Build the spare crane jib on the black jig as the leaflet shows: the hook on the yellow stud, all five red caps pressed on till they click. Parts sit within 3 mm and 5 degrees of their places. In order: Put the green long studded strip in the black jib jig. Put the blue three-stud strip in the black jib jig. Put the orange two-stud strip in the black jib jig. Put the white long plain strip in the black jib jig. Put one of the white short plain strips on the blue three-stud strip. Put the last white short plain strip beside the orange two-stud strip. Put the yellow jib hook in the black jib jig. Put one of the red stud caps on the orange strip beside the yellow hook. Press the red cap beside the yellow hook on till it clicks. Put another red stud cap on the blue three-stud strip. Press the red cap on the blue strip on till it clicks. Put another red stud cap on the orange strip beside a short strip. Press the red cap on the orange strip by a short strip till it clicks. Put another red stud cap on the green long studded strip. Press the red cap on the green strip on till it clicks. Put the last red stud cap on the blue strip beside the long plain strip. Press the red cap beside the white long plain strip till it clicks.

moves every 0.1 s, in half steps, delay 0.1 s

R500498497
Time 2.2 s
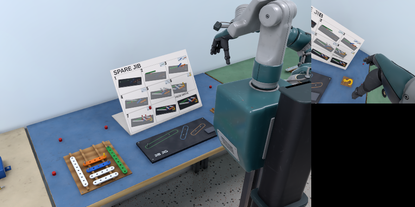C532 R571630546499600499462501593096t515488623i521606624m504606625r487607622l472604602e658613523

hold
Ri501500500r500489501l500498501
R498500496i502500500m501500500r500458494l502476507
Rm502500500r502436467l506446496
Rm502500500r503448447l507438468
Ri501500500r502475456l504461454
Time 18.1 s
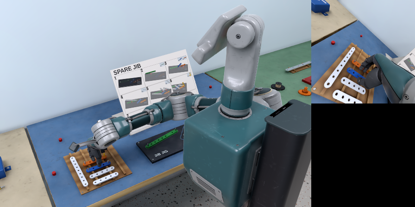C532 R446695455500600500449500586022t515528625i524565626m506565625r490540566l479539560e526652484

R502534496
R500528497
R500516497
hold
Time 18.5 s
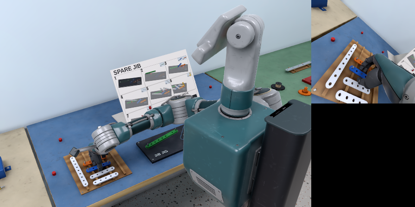C532 R446701454500600499452501588022t515528625i524565626m506565625r490540566l479539560e526656482

hold
Rt500506500i500494500m500495500
hold
Rt500506499i500493499m500495500
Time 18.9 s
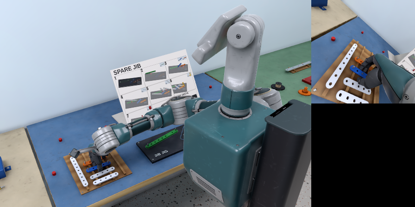C532 R446702454500600500452500588021t515529625i524564626m507564625r490540566l479539560e526656482

Rt500503499i499498499m500499500
Rt500508498i499496499m500498499r500500499l500500499
Rr500500497l500500497
Rm500497499
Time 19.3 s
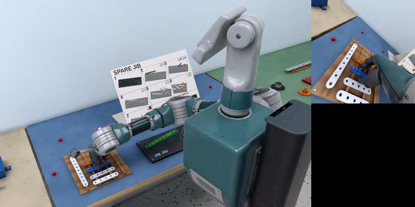C532 R446702454500600499452500588015t515531625i524561626m507561626r490540566l479539559e526656482

Rr500500497
Rt501507498r500500497l501501498
hold
hold
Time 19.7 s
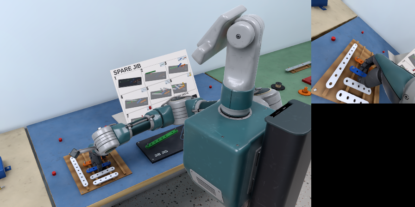C532 R446702454500600499452500588015t515532625i524561626m507561626r490540562l479540556e526656482

R502476499r500501498l500501498e495486503
R502452499e493474507
R506434501e496468515
R517432507500496500500e503468522
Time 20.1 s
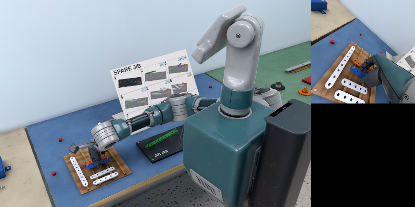C532 R446695454500600499452500588015t515532625i524561626m507562626r490541560l479541554e526654483

R541446523500488500500
R564468538500482500500
R582488550500480500500
R589496552499478498500
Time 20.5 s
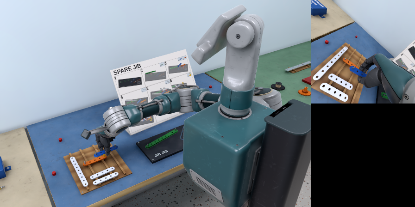C532 R456686461499600500444500583015t515532625i524561626m507562626r490541559l479541554e532649491

R590500554499476498500e614492564
R590500554499476498500e619484557
R590500554500476500500e627484547
R589500552500476500500e633484535
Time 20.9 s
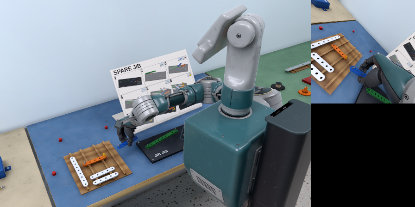C532 R476686473500600499430501572015t515532625i524561626m507562626r490541559l479541554e556648505

R589498552499476498500e638478525
R589500552499476498500e641474512
R589500552500476500500e642470500
R590500554500476500500e646466487
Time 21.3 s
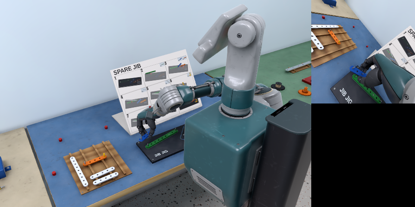C532 R495686485500600499418501558015t515532625i524561626m507562626r490541559l479541554e585643510

R588498555499476498500t502507498m499496498e640460476
R587498553499476498500e630454466
R589500552500476500500
R589502552500476500500
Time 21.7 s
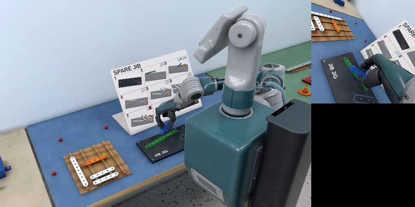C532 R514685497500600499409501542014t516532625i524561626m506561625r490541559l479541554e615635506

R582508550500478500500
R569516542500482500500
R546534526499488498500
R524548513499494498500
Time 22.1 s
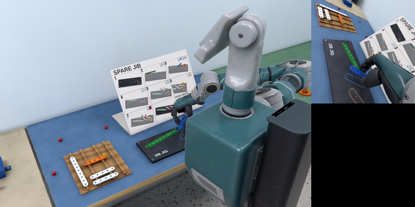C532 R530688507500600499404500529014t516532625i524561626m506561625r490541559l479541554e634627496

R507550503
R502542499
R500524497t500507498m500498499
hold
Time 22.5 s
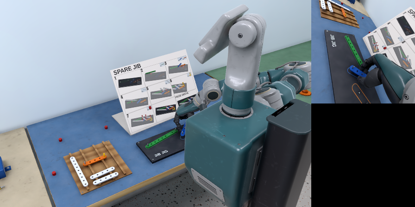C532 R532698508501600498404501527015t516532625i524561626m506561625r490541559l479541554e635628495

hold
R499506498502494499500
R497512500503490500500
R499508498501492502500
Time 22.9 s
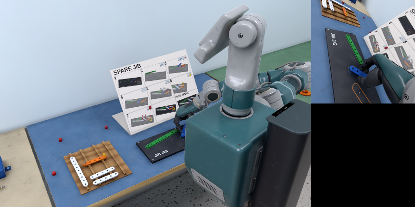C532 R532699509501600499403501524015t515532624i524561626m506561625r490541559l479541554e635629495

hold
hold
hold
R499500498
Rt500505499
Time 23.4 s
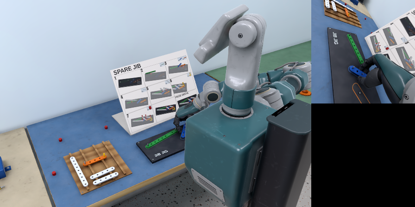C532 R532700509500600499402500522015t515532624i524561626m506561625r490541559l479541554e635629495

Rt500502500i500499500m500499500
Rt500499500i500501500m500501500
Rt500499500i500502500m500502500
Rt500498500i500502500m500502500
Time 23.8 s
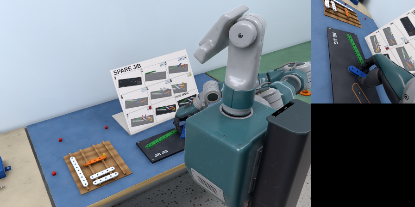C532 R532700509500600499402500522017t515531625i524562626m506562625r490541559l479541554e634629495

Rt500498500i500503500m500503500
Rt500496500i500506500m500504500r500500501l500500501
Rr500499503
Ri500502499r500499505l500499502
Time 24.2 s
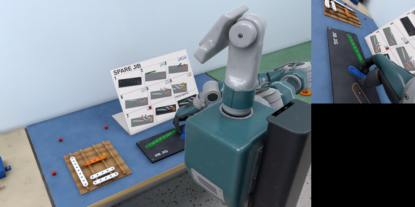C532 R532700509500600499402500522022t515528625i524565626m506565625r490541560l479541554e634629495

hold
Rl500500502
Rr500500502l500500502
hold
Rl500500502
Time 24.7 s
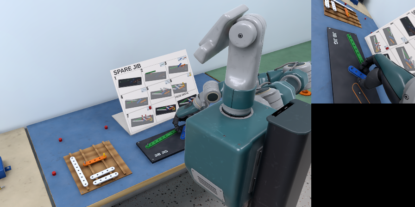C532 R532700509500600499402500522026t515526625i524567625m506567625r491540565l478540557e634629495

hold
R499496496t500501499i500499500l500500501
R499476496l501499501
R497452495t500501500m500499500
R487436492500504500500m500499500l500499501
R472436485500508500500
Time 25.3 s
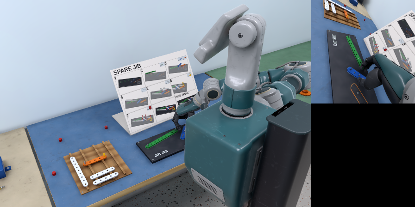C532 R531693508500600499403500522025t515527624i524566625m506567625r491540566l479539559e635627495

R446454472500514500500
R421478461500520500500e431524544
R406492454502524499500e405532553
R402498452503526500500
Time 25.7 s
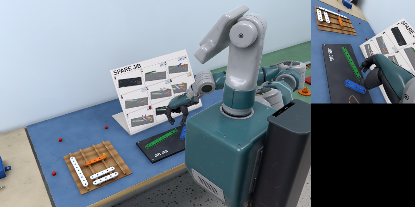C532 R521686504500600498405500532024t515527625i524566625m506566625r491540566l478539560e627630500

R401500450501526502500
R402498449501526502500
R402498449502526499500
R402498449502524499500e362530510
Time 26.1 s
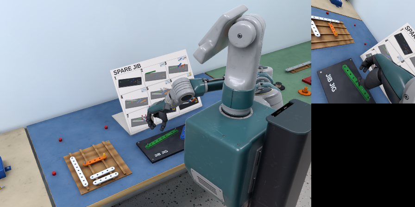C532 R500685494500600499413500549024t515527625i524566625m506566625r491540566l478539560e601639509

R402500452501524502500e363520497
R402500452501526502500
R404498451500526500500
R402498449502526499500
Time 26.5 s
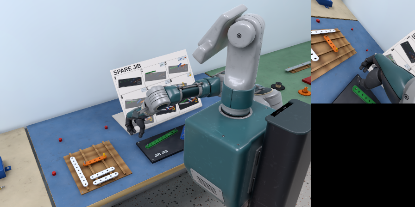C532 R479686484500600499424500565024t515527625i524566625m506566625r491540566l478539560e571645509

R404498451503526500500e374506454
R404500451501524502500e384500447
R404500451501524502500e390498438
R408504453501524502500e398498433
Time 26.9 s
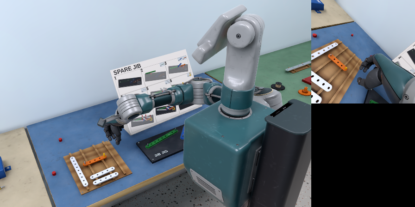C532 R458686473500600500437501578024t515527625i524566625m506566625r491540566l478539560e544647500

R426520462501520502500
R449538473501514502500
R474546484
R491542494500502500500
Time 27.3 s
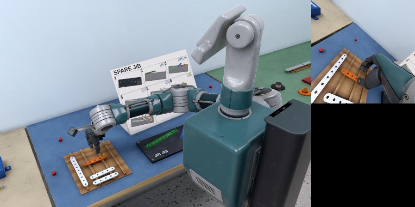C532 R442690465500600500450500586024t515527625i524566625m506566625r491540566l478539560e527648487

R500526500
hold
hold
hold
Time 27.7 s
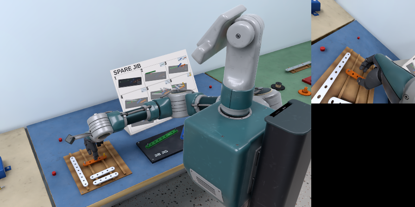C532 R441696465500600500450500587024t515527625i524566625m506566625r491540566l478539560e526651485

R503512490501498502500t500501500i500499500m500499500
R504524485501496502500
R504530488
R501524494
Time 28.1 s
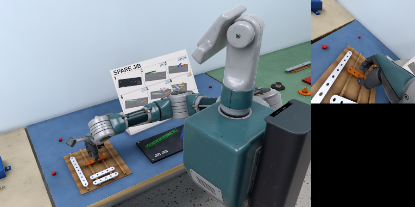C532 R441698464500600500449500586023t515528625i524566625m506565625r491540566l478539560e527652485

R500514497
hold
R502500499
hold
hold
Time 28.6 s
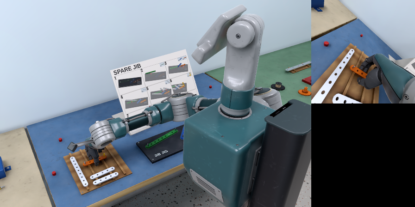C532 R441702463500600500449500586022t515528625i524565625m506565625r491540566l478539560e527654484

hold
Rt500505500i500496500m500495500
hold
Rt500506500i500495500m500495500
Rt500501500i500495500m501500500
Rt500505498i499499499m500498499
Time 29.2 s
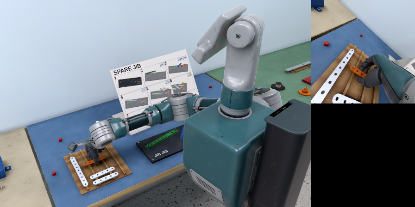C532 R441702463500600500449500586016t515531625i524562625m506562626r491540566l478539560e527654484

Rt500507498i499498499m500497499r499500498l501500498
Rt501508498i499499499r500500497
Ri499497499m500496498l501500497
Rr500500497
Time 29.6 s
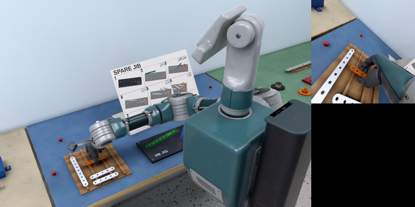C532 R441702463500600500449500586015t515532624i524562625m506562626r490540564l479539558e527654484

Rr500500497l500500498
hold
R500486497t500507498m499497499r500501498l500501498
R500464497e495478506
